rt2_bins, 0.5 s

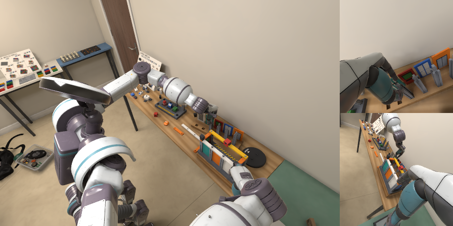R 430 -568 344, 0 0 -100, 71 70 0, 119, tips 21 -14 152, 30 130 154, 6 130 154. L 786 -128 160, 4 2 -100, -97 -26 -4, 18, tips 21 -31 153, 23 -85 155, 9 -54 93. Camera 105 -689 1065, 39 62 -68, 78 -61 -11

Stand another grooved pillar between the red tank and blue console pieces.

0 128 128 128 128 128 128 0 128 128 128 128 128 128 128 128 128 128 128 108 128 128 128 217 128 128 128 128 128 128 128 128 128
